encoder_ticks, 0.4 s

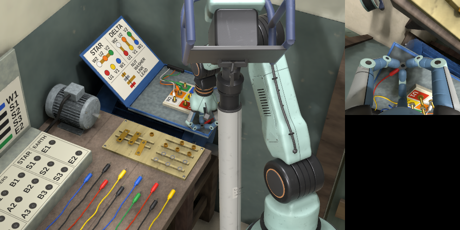R joints -6 22 111 0 40 -36, 417 48 2, -5 1 -100, 75 66 -3, 16, tips 0 -15 133, 14 8 133, -14 8 133. Torso joints 166. Base. Camera -847 685 1344, 68 -28 -67, -37 -93 2
1984,2293,3307,2046,2500,1641,16,0,-15,133,14,8,133,-14,8,133,166,0,0,2048

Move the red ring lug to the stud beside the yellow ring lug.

1984,2294,3308,2047,2498,1640,0,0,-13,132,12,6,132,-12,7,132,166,0,0,2048
